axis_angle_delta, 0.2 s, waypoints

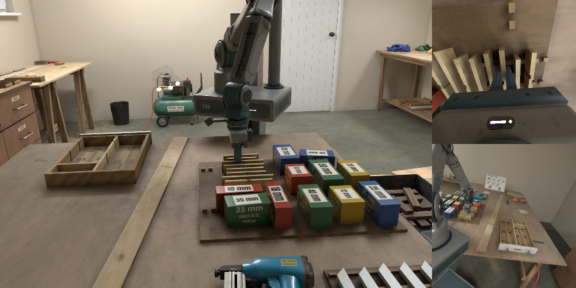R 494 195 40, 0 0 -100, -89 -45 0, 8. Base. Camera 1479 575 485, -86 -39 -34, -41 91 -3

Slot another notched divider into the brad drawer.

position: 0.0 0.0 2.5; rotation: 0.70 -0.28 -0.66 0.1; gripper: 0.0
base: 0.0 0.0 0.0
